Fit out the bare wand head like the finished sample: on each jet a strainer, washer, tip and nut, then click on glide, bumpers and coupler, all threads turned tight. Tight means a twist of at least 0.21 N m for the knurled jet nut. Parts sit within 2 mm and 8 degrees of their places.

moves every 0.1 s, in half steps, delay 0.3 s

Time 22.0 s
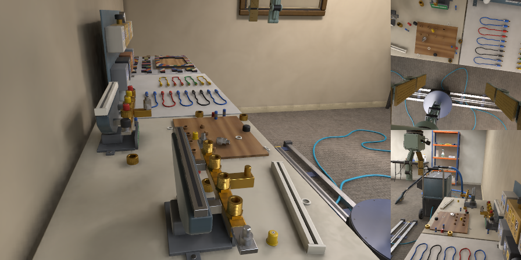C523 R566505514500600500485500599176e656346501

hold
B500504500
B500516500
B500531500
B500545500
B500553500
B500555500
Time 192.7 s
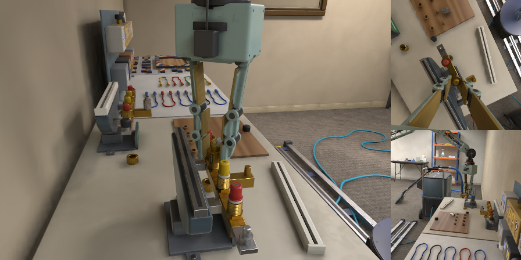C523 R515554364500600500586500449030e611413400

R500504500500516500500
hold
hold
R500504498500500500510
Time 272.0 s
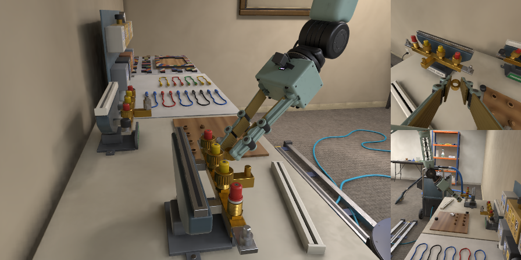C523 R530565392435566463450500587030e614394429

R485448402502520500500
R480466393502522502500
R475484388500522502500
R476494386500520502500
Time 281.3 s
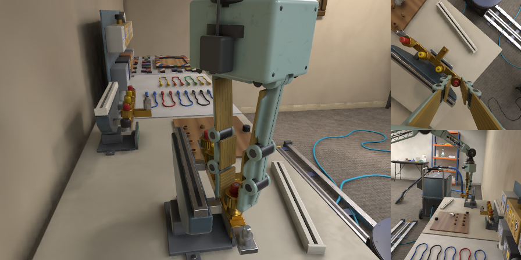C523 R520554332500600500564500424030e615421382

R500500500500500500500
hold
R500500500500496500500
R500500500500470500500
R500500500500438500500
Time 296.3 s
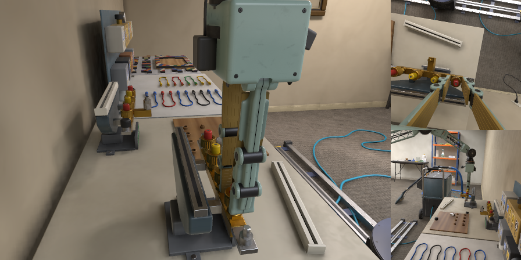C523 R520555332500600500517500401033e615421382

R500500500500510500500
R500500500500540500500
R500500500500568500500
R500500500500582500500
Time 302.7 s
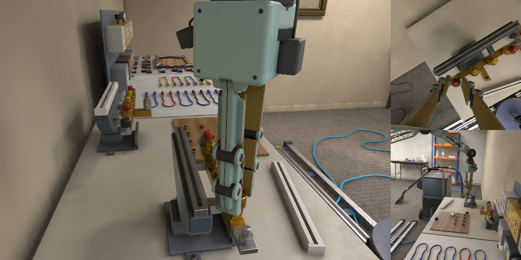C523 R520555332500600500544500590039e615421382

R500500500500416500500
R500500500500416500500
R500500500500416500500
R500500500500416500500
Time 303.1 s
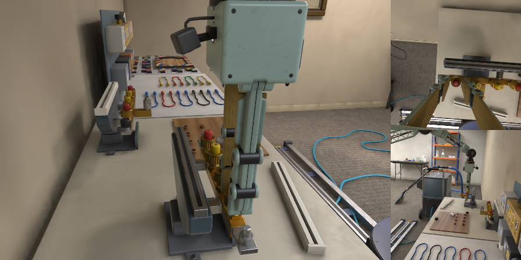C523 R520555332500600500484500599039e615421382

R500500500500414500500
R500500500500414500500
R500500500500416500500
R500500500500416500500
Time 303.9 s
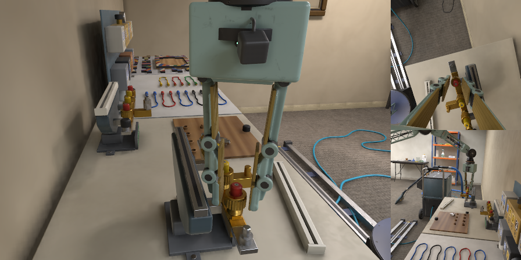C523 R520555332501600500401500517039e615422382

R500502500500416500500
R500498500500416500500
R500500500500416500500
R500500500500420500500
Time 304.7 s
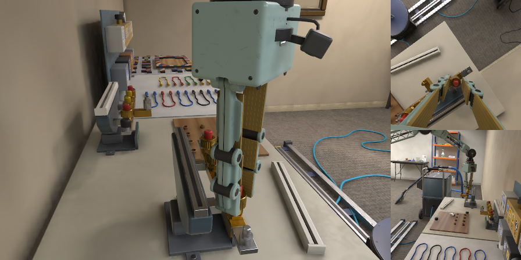C523 R520555332500600500449500414039e615421382

hold
R500500500500502500483
hold
hold
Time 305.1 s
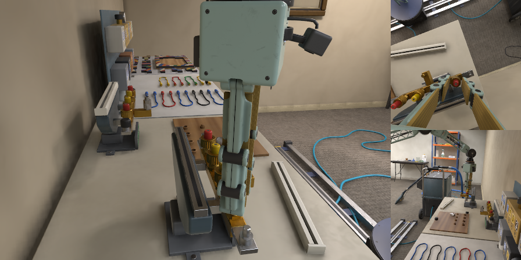C523 R520555332500600500466500406039e615421382

hold
R500500500500502500500
R500500500500528500500
R500500500500560500500
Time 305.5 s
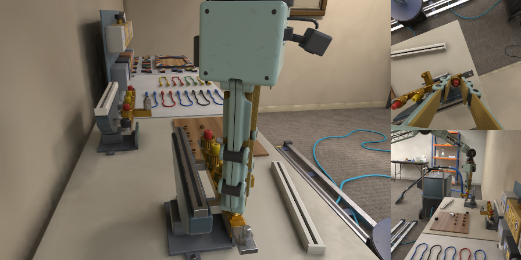C523 R520555332500600500465500406030e615421382

R500500500500580500500
R500500500500586500500
R500500500500586500500
R500500500500586500500
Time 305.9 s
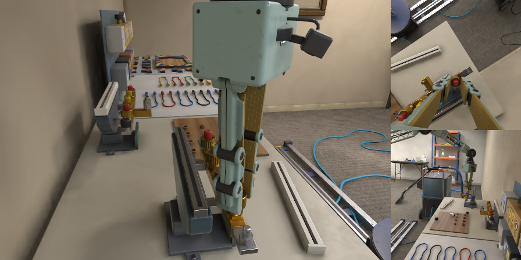C523 R520555332500600500441500419030e615421382

R500500500500584500500
R500500500500584500500
R500500500500586500500
R500500500500586500500
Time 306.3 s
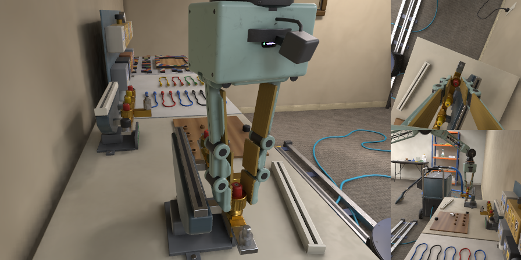C523 R520555332500600500405500470030e615421382

R500500500500586500500
R502500500500584500500
R502500500500584500500
R502500500500586500500
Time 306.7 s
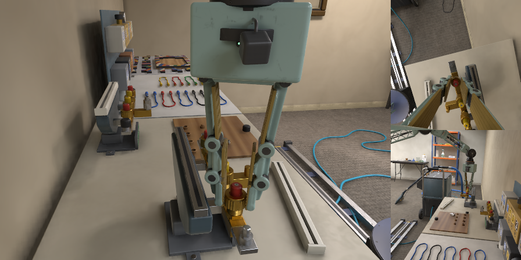C523 R520555332500600500405500531030e615421382

R502500500500586500500
R502500500500584500500
R502500500500584498500
R502500500500586498500
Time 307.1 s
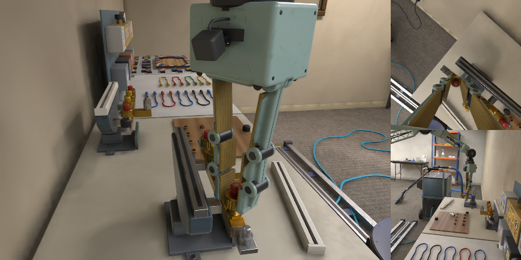C523 R520555332500600500441500581030e615421382

R502500500500586500500
R502500500500584500500
R502500500500584500500
R500500500500586498500
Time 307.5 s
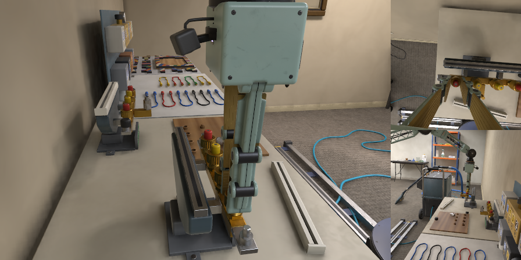C523 R520555332500600500499500600030e615422382

R502500500500586500500
R502500500500586500500
R502500500500586500500
R500500500498584500500
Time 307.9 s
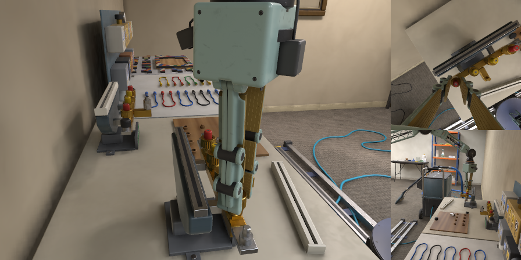C523 R520555332500600500557500582030e615421382

R500500500498584500500
R500500500500584500500
R500500500500584500500
R500500500500578500500
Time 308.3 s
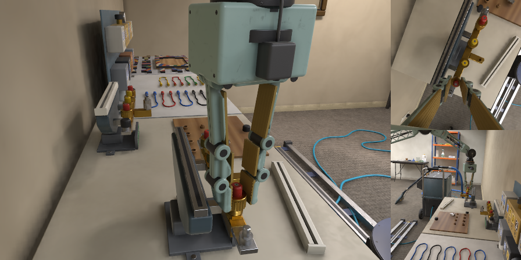C523 R520555332500600500594500533030e615421382

R500500500500568500500
R500500500500558500500
R500500500500550500500
R500500500500542500500
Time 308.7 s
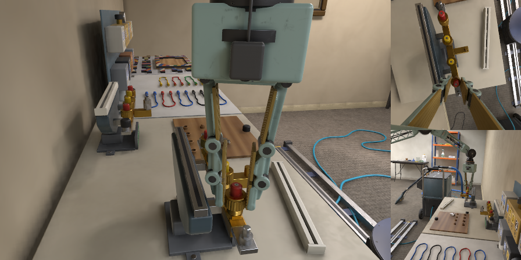C523 R520555332500600500597500476030e615421382

R500500500500532500500
R500500500500520500500
hold
hold
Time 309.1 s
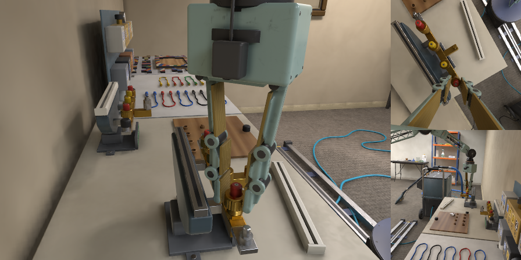C523 R520555332500600500585500447030e615421382

R500500500500502500512
hold
hold
hold
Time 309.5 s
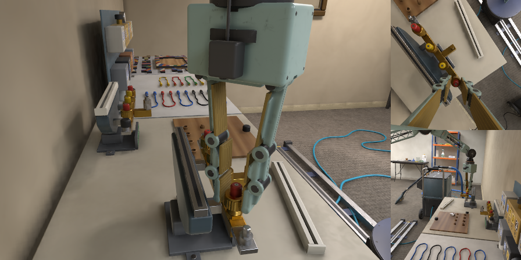C523 R520555332500600500582500443030e615421382

hold
R502484500
R502462500
R519452516500494500500
R544460540500484500500
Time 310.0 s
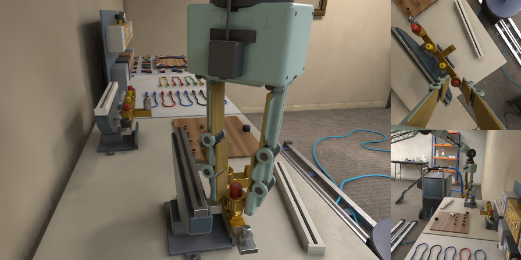C523 R520555332500600500582500443042e615422382

R566488562500476500500
R575514568500470498500
R577542570501466496500
R577548570501464496500
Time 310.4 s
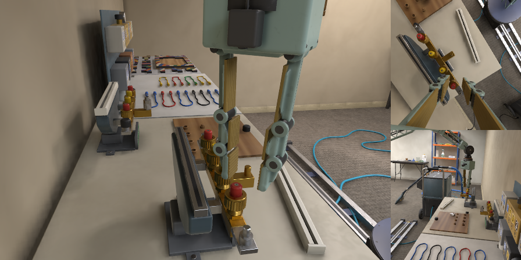C523 R526547338499600500586501449042e619411385

R577548570500466498500
R575552568502466498500
R570556563503468497500
R562558555503474497500
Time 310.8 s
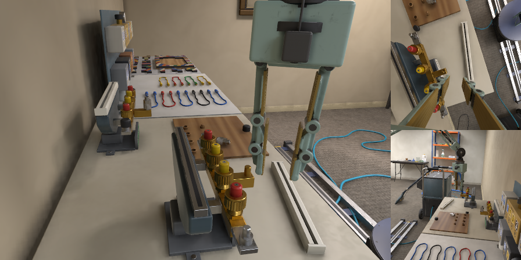C523 R542555352499600499596501471042e624397392

R544554540503482497500
R527544524503490497500
R510532508
R503524503
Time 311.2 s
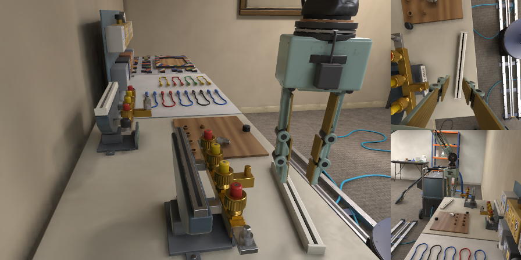C523 R556567365499600499600501492042e626392396

R500514500500500498500
R500510500
hold
R500502500
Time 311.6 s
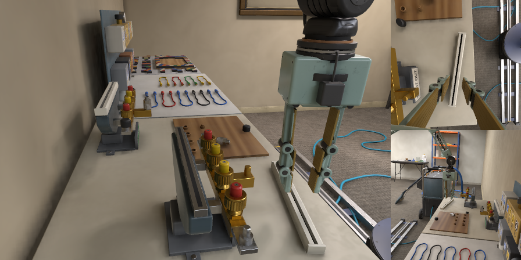C523 R559573367500600500600500495042e624394396

hold
R500500500
hold
hold
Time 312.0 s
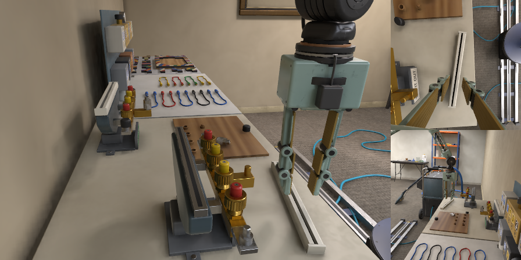C523 R558574367501600500600499495042e623396396

R500520498
R498540498
R498552498
R500546500
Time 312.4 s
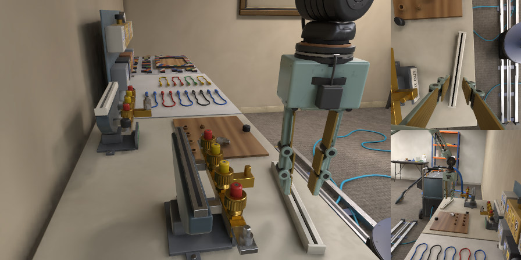C523 R558574367500600500600500495042e623396396

R500530500
R500518500
hold
hold
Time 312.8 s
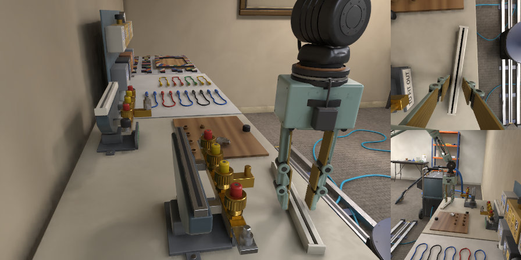C523 R558584366501600500600499495042e620402394

R500500500
hold
R500502500500500500478
hold
hold
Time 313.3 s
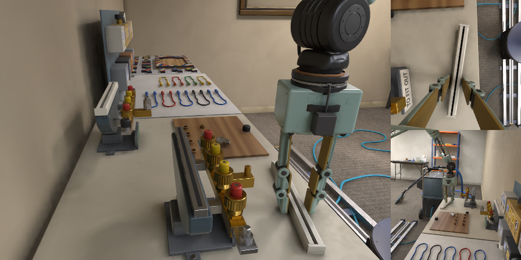C523 R558585366501600500600499495042e619404394

hold
hold
hold
R500496500
R496476499
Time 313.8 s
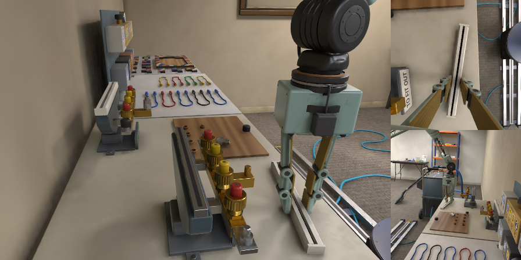C523 R558586366501600500600499495029e619404394

R493454496500498502500
R483428494500496500500
R472414490
R460402487502494498500
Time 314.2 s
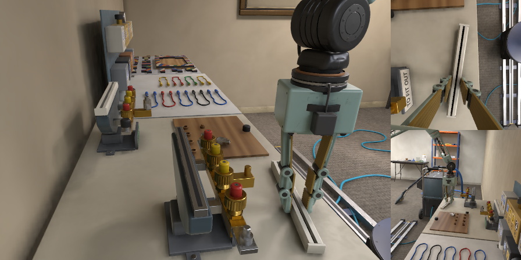C523 R558584366500600500600500495029e619403394

R452402483502492500500
R445406480500490500500
R437414478500490500500
R424424475500490500500
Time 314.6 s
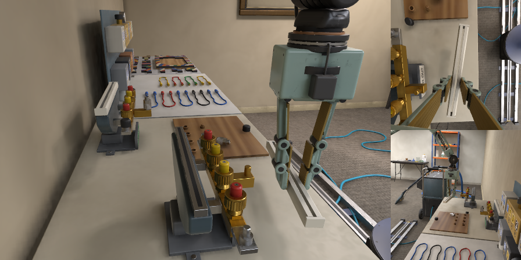C523 R553567364500600500600500498029e624394396

R414438471500492502500
R405456467500492502500
R401468466500490502500
R395482465499492504500
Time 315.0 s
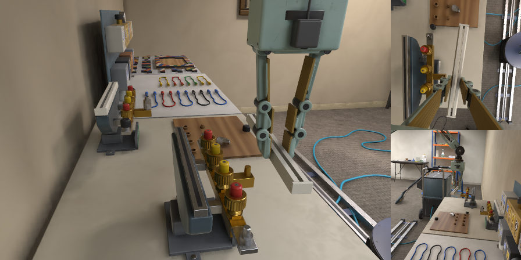C523 R540548360501600500600499506029e625392398

R397492465497492503500
R407504467497494505500
R424514473499496506500
R449522483499498506500
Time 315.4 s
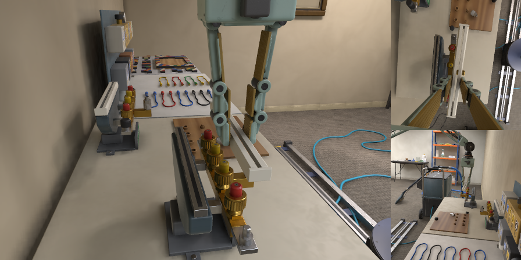C523 R520540353502600501599498512029e617407395

R474526490
R490524498
R496516499
R500510500
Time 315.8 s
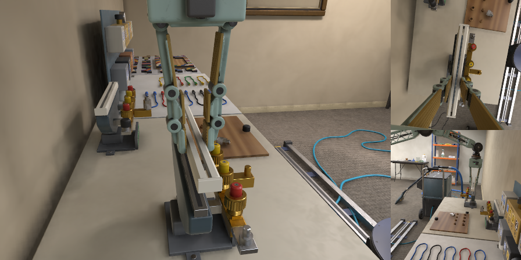C523 R504542348502600501599498515029e608427392

R500506500
hold
hold
R500504500
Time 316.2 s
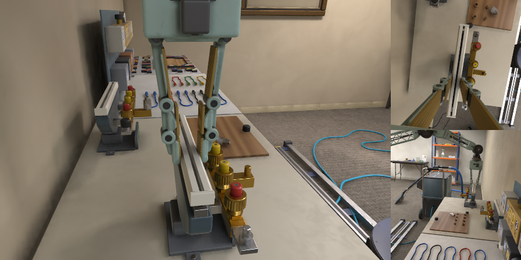C523 R503546347500600500599500515029e607429392

R498506498
R498510498
R500510500
R500510500
